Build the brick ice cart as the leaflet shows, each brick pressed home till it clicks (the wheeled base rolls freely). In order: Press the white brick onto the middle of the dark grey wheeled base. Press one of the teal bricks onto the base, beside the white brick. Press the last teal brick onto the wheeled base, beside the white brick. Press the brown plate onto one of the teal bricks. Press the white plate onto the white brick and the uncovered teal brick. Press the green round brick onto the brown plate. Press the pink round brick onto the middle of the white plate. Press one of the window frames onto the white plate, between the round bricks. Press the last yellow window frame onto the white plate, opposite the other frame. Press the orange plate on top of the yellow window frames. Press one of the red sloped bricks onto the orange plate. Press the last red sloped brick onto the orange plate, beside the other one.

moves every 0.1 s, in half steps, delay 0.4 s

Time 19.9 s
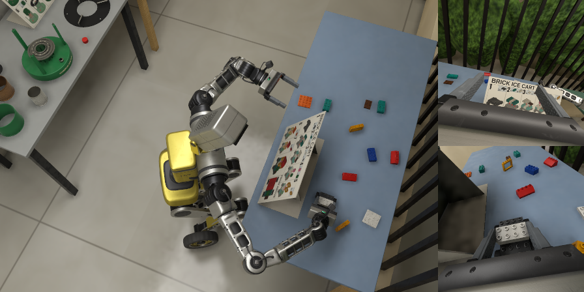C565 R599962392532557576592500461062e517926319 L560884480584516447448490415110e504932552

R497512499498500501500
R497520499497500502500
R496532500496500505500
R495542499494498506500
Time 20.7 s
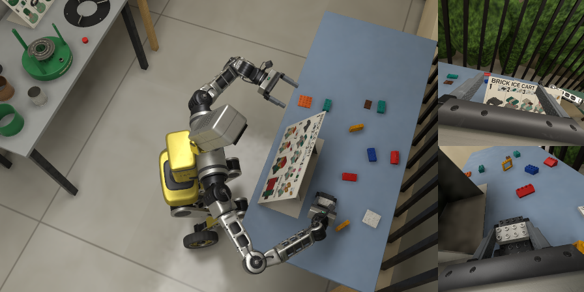C565 R599964392533557576592500461062e517926319 L559884480584515447448490415110e504932552

R496532500496500505500
R497520499498500504500
R498510501499500503500
R500502500
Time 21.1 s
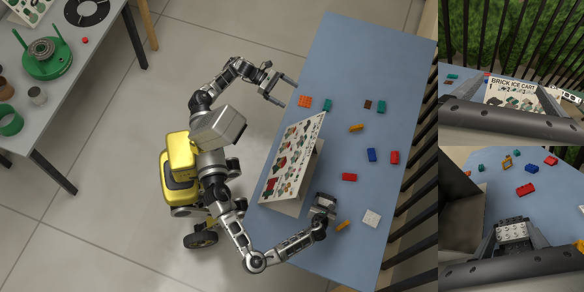C565 R599964392532557576592500461062e517926319 L559884480584515447448490415110e504932552

hold
R500502500500500500500
R500502500500500500500
hold
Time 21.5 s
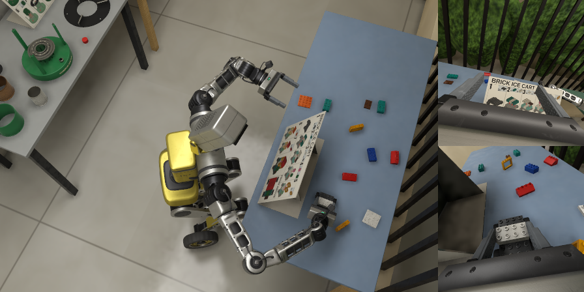C565 R599964392532557576592500461062e517926319 L560884480584516447448490415110e504932552

hold
hold
hold
E504500
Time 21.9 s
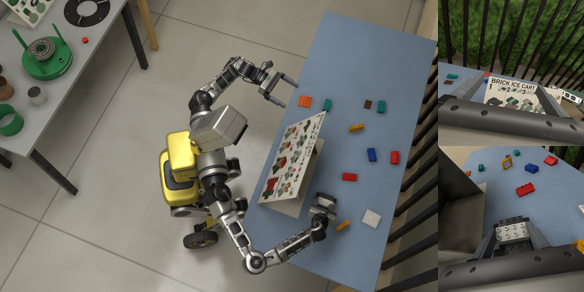C565 R599964392532557576592500461062e517926319 L560884480584516447448490415110e504932552

E523500
E553500
E588499
E616499
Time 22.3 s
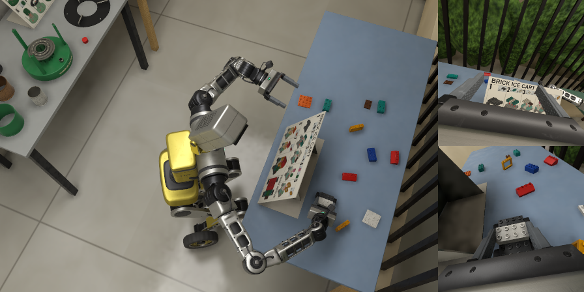C565 R599964392532557576592500461062e517926319 L560884480584516447448490415110e504932552

E632499
E632499
E617499
E588500
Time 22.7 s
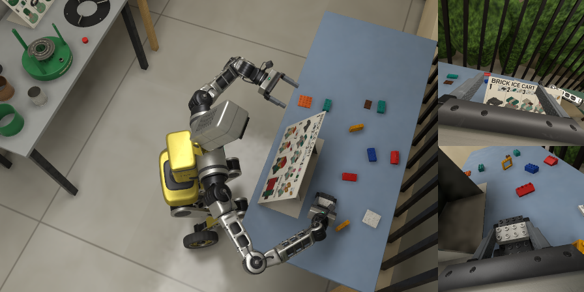C565 R599964392532557576592500461062e517926319 L560884480584516447448490415110e504932552

hold
hold
hold
hold
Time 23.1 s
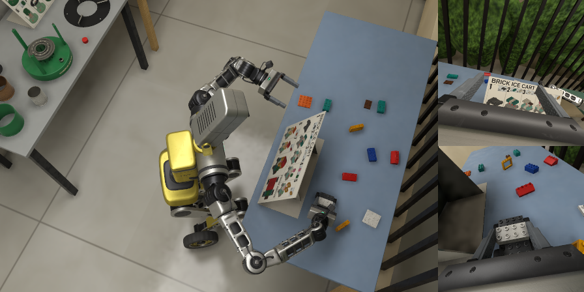C565 R599964392532557576592500461062e517926319 L560884480584516447448490415110e504932552

hold
hold
hold
R499500502499500502520 L500500500500500500474
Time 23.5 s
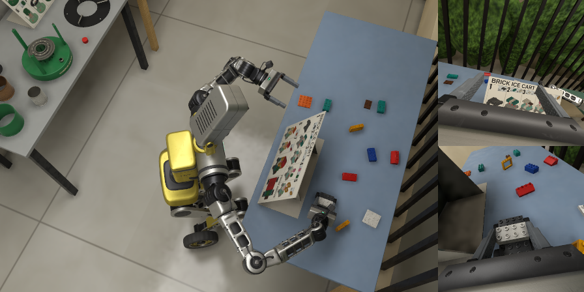C565 R599964392532557576592500461062e517926319 L560884480584516447448490415110e504932552

hold
hold
hold
R501494498 L503496503
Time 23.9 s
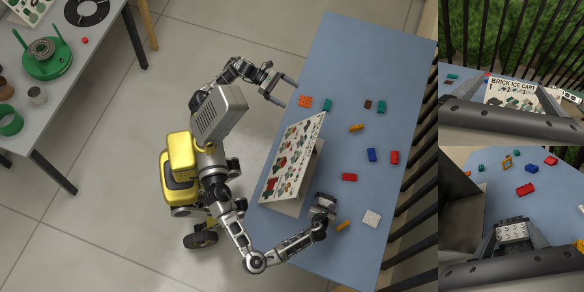C565 R599964392532557576592500461064e517926319 L560884480584516447448490415110e504932552

R498478493 L516488513503498503500
R496458488 L532476523504496506500
R496440481501504498500 L546466531508496507500
R500428472500508500500 L558462540509496510500
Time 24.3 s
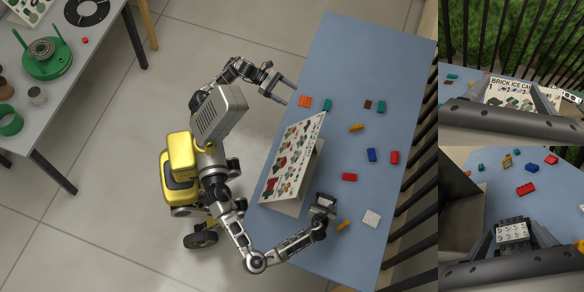C565 R599963392532557575592500461082e517926319 L560883480584516447448490415084e504932552

R504416461500514500500 L570464551510494513500
R509412454500518500500 L582472560512492513500
R511410449500522500500 L587484564514490514500
R513412445500526500500 L589496565513490516500
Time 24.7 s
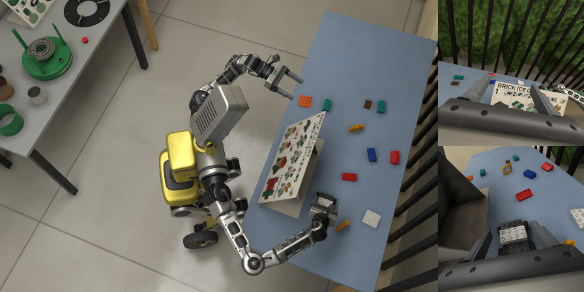C565 R599952388534557574591500458082e514922317 L569877486584523451451491413084e508925551

R512412442500526500500 L590508565513490516500
R504416439500526500500 L587526562513492516500
R488422437500528500500 L575552555511492515500
R467436436500530500500 L560576545509494510500
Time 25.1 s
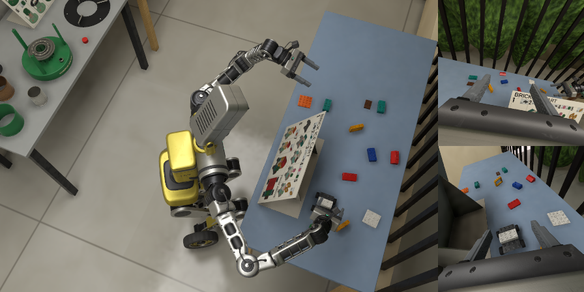C565 R601933377546557568583500444082e510917314 L587873499583536458457495410084e513915547

R442458441500528500500 L542596531506496507500
R422478446500524500500 L528606522503496503500
R412490451502522501500e385482485 L520608514501496503500
R410498454501520503500e386486496 L518610514501498503500
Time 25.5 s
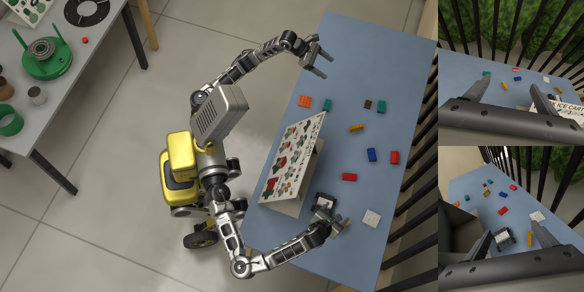C565 R598916364559557557570500428082e503913312 L603883511581548466462498408084e516913544

R410500456500520500500e384492506 L518610514503500503500
R415502458499518502500e387490514 L518610515503498503500
R429500466500516500500e411496519 L518608514502498505500e484550498
R450500474500512500500 L519608512e485550494
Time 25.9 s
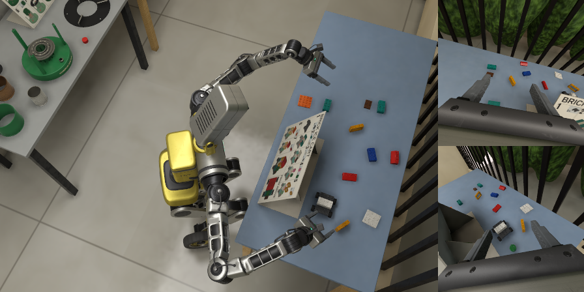C565 R581913353568557546556501417082e479909309 L608905515580551468464498407084e512925547

R466500482499510502500 L518608514501498503500
R479500488499508502500 L518608514503498503500
R490500494 L516608513503498503500
L515600510503498503500
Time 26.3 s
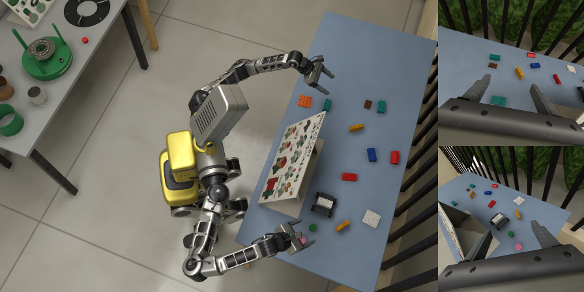C565 R566913345573557537545500411082e459908312 L612929518579554470464499407084e508936547

L510582508
L507562505501500503500
L503546503
L500532500
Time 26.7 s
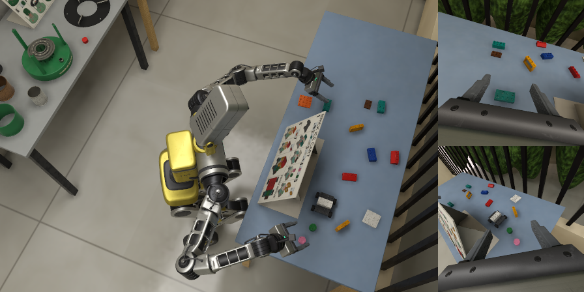C565 R563913344574558535542500409082e455908314 L615949520578556471466500406084e506942546

L500518500
hold
hold
hold
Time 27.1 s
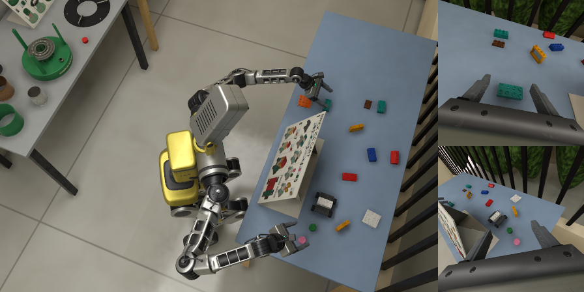C565 R563913344574558535542500409082e456908314 L617962521577557472466500406084e504948544

hold
L503514493500498500500
L507530488
L504536489501498503500
L502528494
L501520498
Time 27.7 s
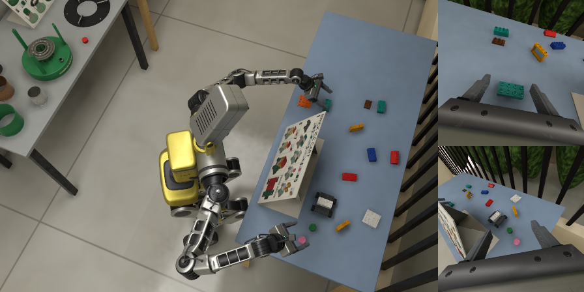C565 R563913344574558535542500409082e456908314 L617963521577557472466500406084e504948544

L500516500
L500508500
hold
hold
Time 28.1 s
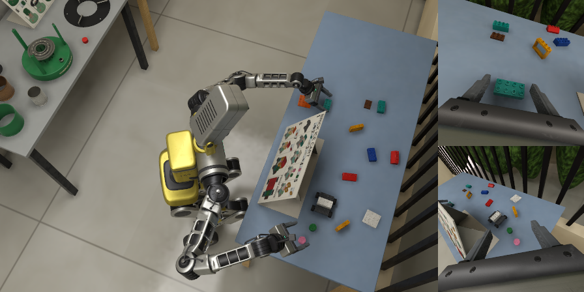C565 R563913344574558535542500409082e456908314 L618969519577558473467500406084e505950542

hold
L500500500500500500460
L500500500500500500460
L500500500500500500460
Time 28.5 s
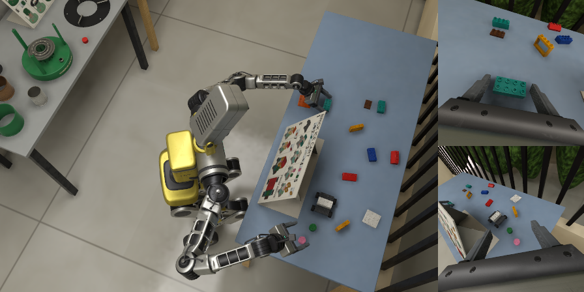C565 R563913344574558535542500409082e456908314 L618971519577558473467500406084e505951542

L500500500500500500490
L500490500500500500490
L500470500500500500490
L500448500
L500432500
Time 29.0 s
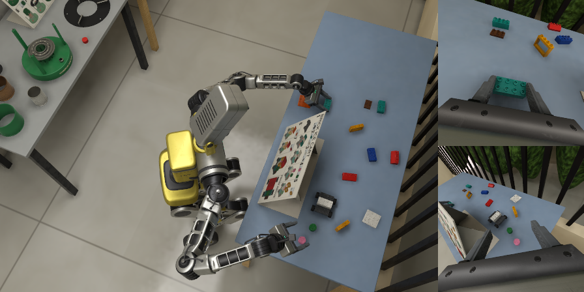C565 R563913344574558535542500409082e456908314 L618971519577558473467500406062e505951542

L500418500
L500404500
L499396502
L500394500
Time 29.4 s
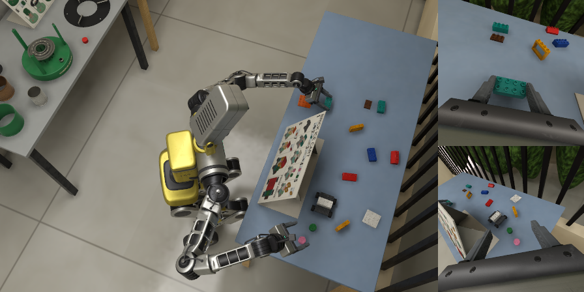C565 R563913344574558535542500409082e456908314 L618963519577558473467500406062e506947543

L500396500
L501396498
L502396501
L500396500
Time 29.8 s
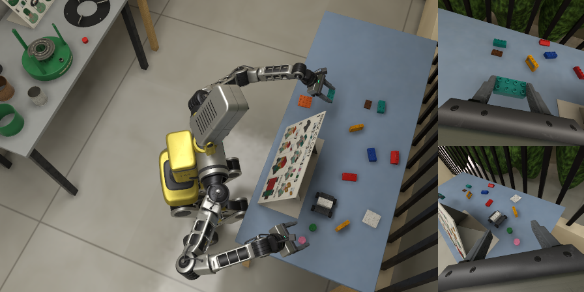C565 R563913344574558535542500409082e456908314 L618943519577558473467500406062e510938544

L500396500
L500394500
L501394498
L500396500
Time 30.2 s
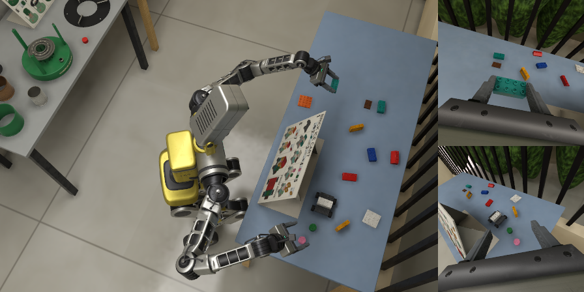C565 R563913344574558535542500409082e456908314 L618920519577558473467500406062e516926543

L502398501
L502402501
L500414500
L500432500501498498500
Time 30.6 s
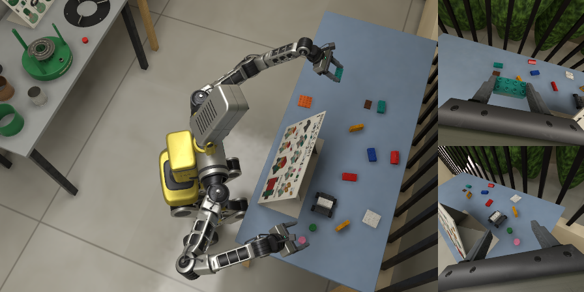C565 R563913344574558535542500409082e456908314 L618898519577558473467500406062e521911538

L500456500
L500480500
hold
hold
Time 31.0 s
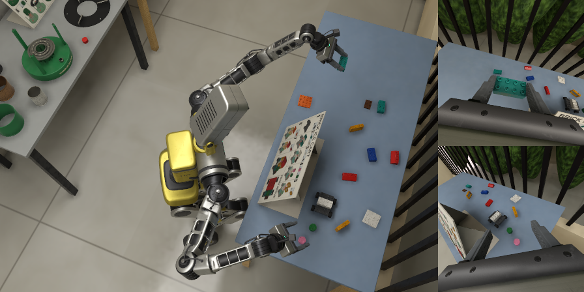C565 R563913344574558535542500409082e456908314 L618879519577558473467500406062e523895531

hold
R500496500 L500496500
R500482500e500482500 L500482500e504484495
R500466500e500466500 L500464500e505466493
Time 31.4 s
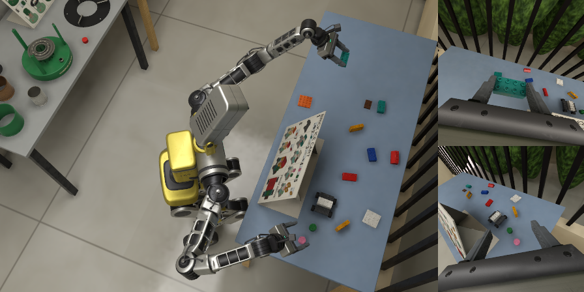C565 R563913344574558535542500409082e456908314 L618875519577558474468500405062e523893530

R500454500e503458499 L500454500e502454494
R500454500e503460499 L500454500e500452496
R500458500e503462499 L500460500e501458498
R500468500e497464501 L500468500e501468503
Re495472502 L500484500e502484507
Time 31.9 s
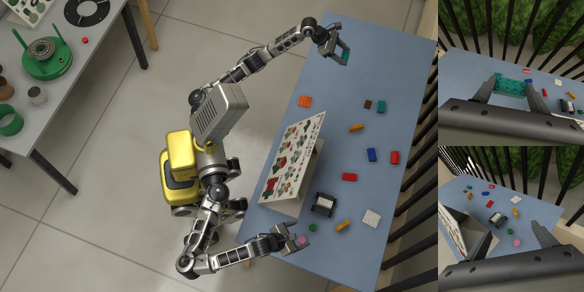C565 R563908344574558535542500409082e456902313 L618869519577558474467500405062e524887529

Le502496507
hold
hold
R500498500
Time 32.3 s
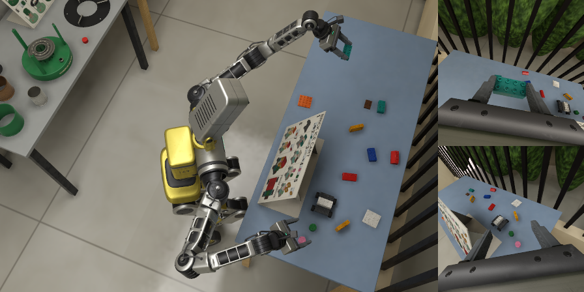C565 R563900344574558535542500409082e456894314 L618861519577558474468500405062e524880529

hold
B500500498
B500500493
B500500488
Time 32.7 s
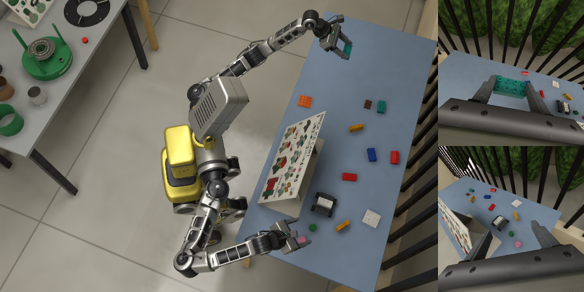C565 R563900344574558535542500409082e455894314 L618861519577558474468500405062e524880530

B500500482
B500500477
R498500499 L501498498 B500500471
B500500467
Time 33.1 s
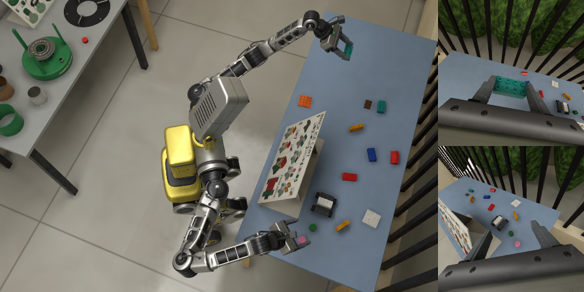C565 R561900342575558533541500409082e453894314 L619861516577558472466500406062e525880529

L501500498 B500500462
B500500457
L500500498 B500500452
R500500498 B500500447
